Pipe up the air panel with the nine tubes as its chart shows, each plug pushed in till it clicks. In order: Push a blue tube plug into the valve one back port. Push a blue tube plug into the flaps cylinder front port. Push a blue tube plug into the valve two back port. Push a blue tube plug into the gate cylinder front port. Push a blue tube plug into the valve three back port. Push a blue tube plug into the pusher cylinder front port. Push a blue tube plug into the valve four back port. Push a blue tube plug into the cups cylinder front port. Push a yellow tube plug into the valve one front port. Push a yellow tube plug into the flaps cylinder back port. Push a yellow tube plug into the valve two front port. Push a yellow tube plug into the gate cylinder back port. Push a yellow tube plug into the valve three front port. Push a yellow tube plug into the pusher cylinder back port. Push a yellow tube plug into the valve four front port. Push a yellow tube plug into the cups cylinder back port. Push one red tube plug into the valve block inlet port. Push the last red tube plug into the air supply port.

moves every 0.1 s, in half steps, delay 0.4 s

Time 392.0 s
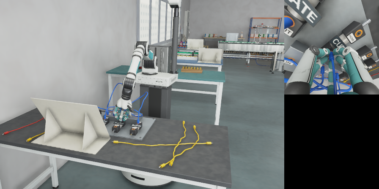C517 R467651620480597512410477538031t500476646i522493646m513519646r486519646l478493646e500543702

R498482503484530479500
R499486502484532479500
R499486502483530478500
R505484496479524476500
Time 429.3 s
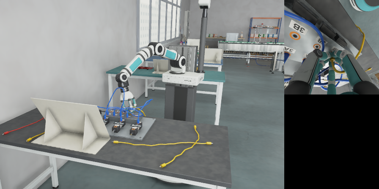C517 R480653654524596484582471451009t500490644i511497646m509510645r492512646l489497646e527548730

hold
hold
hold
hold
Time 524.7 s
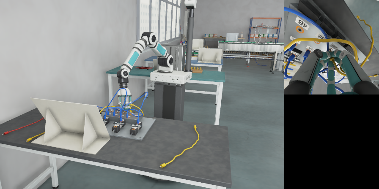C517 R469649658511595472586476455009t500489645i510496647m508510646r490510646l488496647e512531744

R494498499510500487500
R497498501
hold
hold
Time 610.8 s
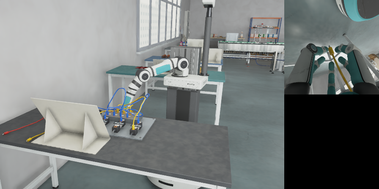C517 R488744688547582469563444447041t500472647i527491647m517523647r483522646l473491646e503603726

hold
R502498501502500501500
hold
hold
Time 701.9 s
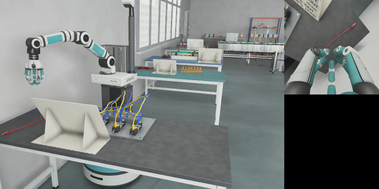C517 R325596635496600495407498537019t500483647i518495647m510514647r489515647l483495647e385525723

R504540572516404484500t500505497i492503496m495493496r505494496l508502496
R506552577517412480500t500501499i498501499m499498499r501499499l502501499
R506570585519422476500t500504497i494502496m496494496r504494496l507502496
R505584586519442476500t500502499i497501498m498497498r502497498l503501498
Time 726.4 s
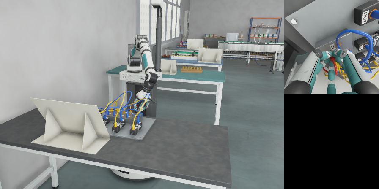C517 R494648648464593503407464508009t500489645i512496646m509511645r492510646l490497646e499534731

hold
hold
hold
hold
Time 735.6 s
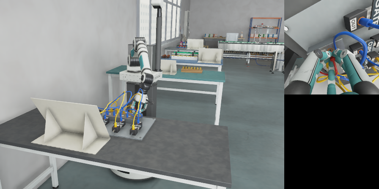C517 R491649640471596502405471508009t500489645i512496646m509511645r492510646l490497646e496538727

hold
hold
hold
hold
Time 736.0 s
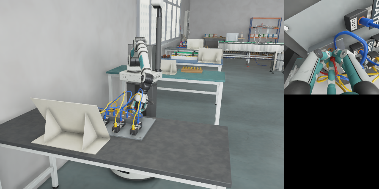C517 R491649641471596502405471508009t500489645i512496646m509511645r492510646l490497646e496538727

hold
hold
hold
hold
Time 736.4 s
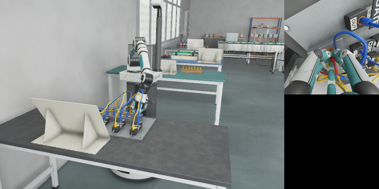C517 R491649641471596502405471508009t500489645i512496646m509511645r492510646l490497646e496538727

hold
hold
hold
hold
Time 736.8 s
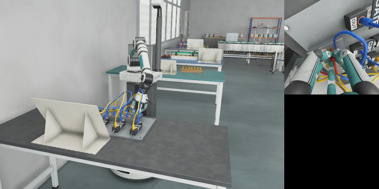C517 R491649641471596502405471508009t500489645i512496646m509511645r492510646l490497646e496538727

hold
hold
hold
hold
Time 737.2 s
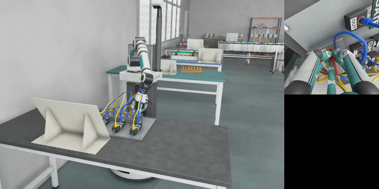C517 R491649641471596502405471508009t500489645i512496646m509511645r492510646l490497646e496538727

hold
hold
hold
hold
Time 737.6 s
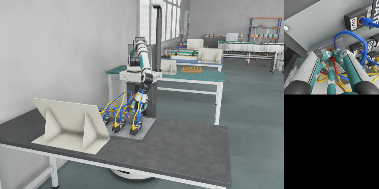C517 R491649641471596502405471508009t500489645i512496646m509511645r492510646l490497646e496538727

hold
hold
hold
hold
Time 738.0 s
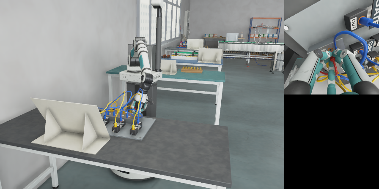C517 R491649641471596502405471508009t500489645i512496646m509511645r492510646l490497646e496538727

hold
hold
hold
hold
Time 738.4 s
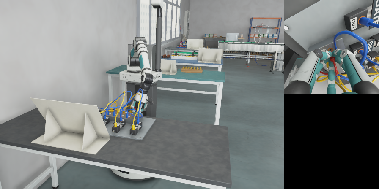C517 R491649641471596502405471508009t500489645i512496646m509511645r492510646l490497646e496538727

hold
hold
hold
hold
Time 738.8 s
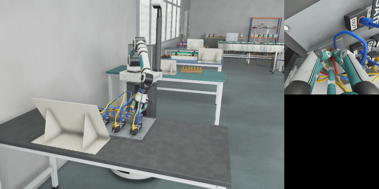C517 R491649641471596502405471508009t500489645i512496646m509511645r492510646l490497646e496538727

hold
hold
hold
hold
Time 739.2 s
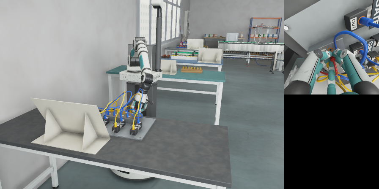C517 R491649641471596502405471508009t500489645i512496646m509511645r492510646l490497646e496538727

hold
hold
hold
hold
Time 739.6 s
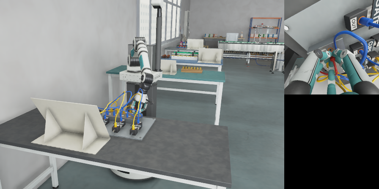C517 R491649641471596502405471508009t500489645i512496646m509511645r492510646l490497646e496538727

hold
hold
hold
hold
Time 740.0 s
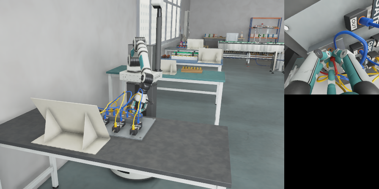C517 R491649641471596502405471508009t500489645i512496646m509511645r492510646l490497646e496538727

hold
hold
hold
hold
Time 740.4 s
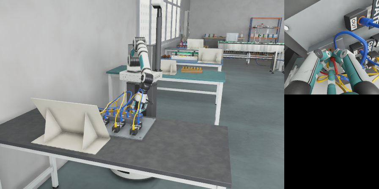C517 R491649641471596502405471508009t500489645i512496646m509511645r492510646l490497646e496538727

hold
hold
hold
R501504503
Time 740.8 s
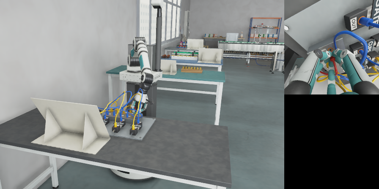C517 R491649641471596502405471508009t500489645i512496646m509511645r492510646l490497646e496538727

R502510501
R500512500
R499512502
R501510503
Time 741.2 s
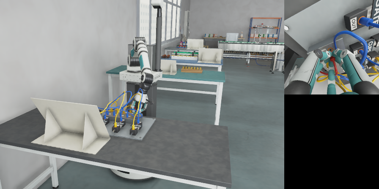C517 R491649641471596502405471508009t500489645i512496646m509511645r492510646l490497646e496538727

hold
hold
hold
R499510502
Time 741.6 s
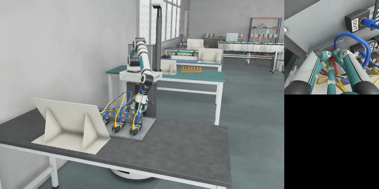C517 R491651641471596502405471508009t500489645i512496646m509511645r492510646l490497646e496540726

R499516502
R500520504
R500522504
R499518502
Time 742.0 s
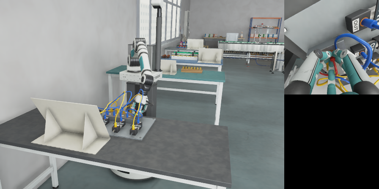C517 R491652641471596502405471508009t500489645i512496646m509511645r492510646l490497646e496540726

hold
hold
hold
R499508502
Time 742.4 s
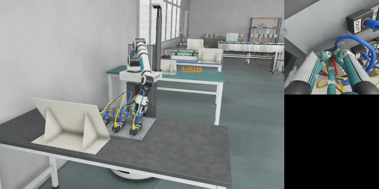C517 R492653641471596502405471508009t500489645i512497646m509511645r492510646l490497646e496541726

R499500502
R499496502
R501492503
R501490503
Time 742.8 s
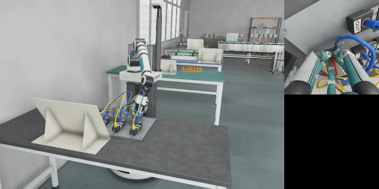C517 R492653641471596502405471508009t500489645i512497646m509511645r492510646l490497646e496541726

hold
hold
hold
hold
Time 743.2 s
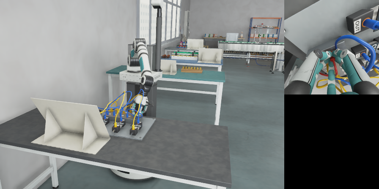C517 R491653641471596502405471508009t500489645i512496646m509511645r492510646l490497646e496540726

hold
hold
hold
hold
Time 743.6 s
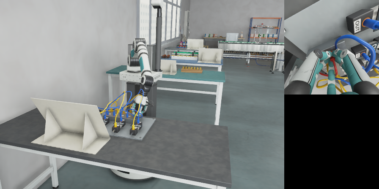C517 R491653641471596502405471508009t500489645i512496646m509511645r492510646l490497646e496540726

hold
hold
hold
hold
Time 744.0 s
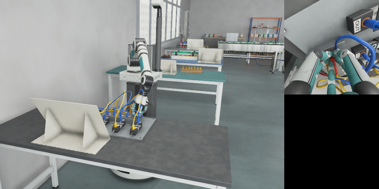C517 R491653641471596502405471508009t500489645i512496646m509511645r492510646l490497646e496540726

hold
hold
Rl532510472
R499494502t500518487i473509478m483478480r517477478l527509477
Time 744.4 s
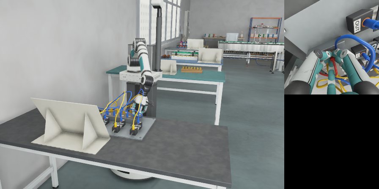C517 R491653641471596502405471508009t500489645i512496646m509511645r492510646l490497646e496540726

R499498502t500502495i490503491m494492492r506492491l509503490
Rt500486500i511496499m505508500r494510499l488496499
Rt500485501i517495501m509514502r490515501l482494501
Rt500481503i519494502m511516503r490517502l480494502
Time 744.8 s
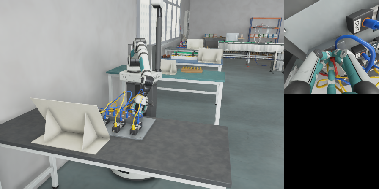C517 R491653641471596502405471508009t500489645i512496646m509511645r492510646l490497646e496540726

Rt500490502i511496502m507510502r491515502l488496502
Rt500496501i504499501m503503501r494511502l496499501
R495498504i501499501r495509501
R495492504m499499500r497507501
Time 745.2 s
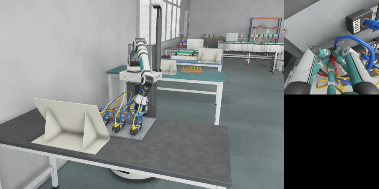C517 R492653640471596501405471508031t500476645i523493645m514519646r486518645l478493646e496540726

R497484505
R500476504r499505502
R504474505r499504502
R517478503r500503502
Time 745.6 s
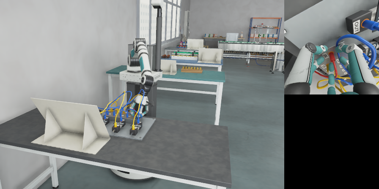C517 R492653640471596501405471508048t500469647i529491646m519525647r480527646l470490647e496540726

R532484500r501501501
R542490499r502500500
R547492499r502496499
R538488499r502495499
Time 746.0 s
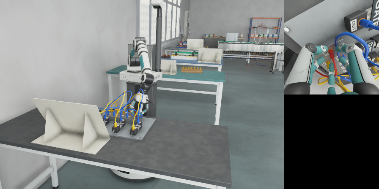C517 R493648641471596502405471508049t500469647i529490647m518525647r479529647l471491647e497538728

R525486501
R511490502
R502496504
hold
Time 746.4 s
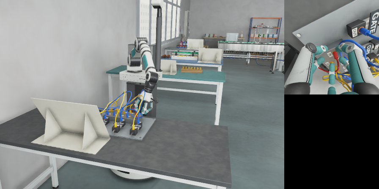C517 R502646640471596502405471508048t500469647i529490647m518525647r481528648l471491647e501539728

hold
hold
hold
hold
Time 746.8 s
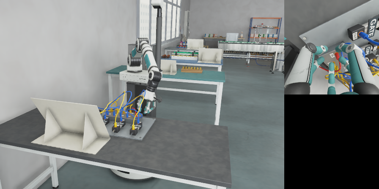C517 R504645639471596502405471508046t500469647i529490647m518525647r482525647l471491647e501539728

hold
hold
hold
hold
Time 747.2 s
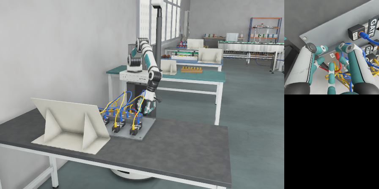C517 R504645640471596502405471508046t500469647i529490647m518525647r482525647l471491647e501539728

hold
hold
hold
R516488528t500502500i498501500m499498500r502498500l502501500
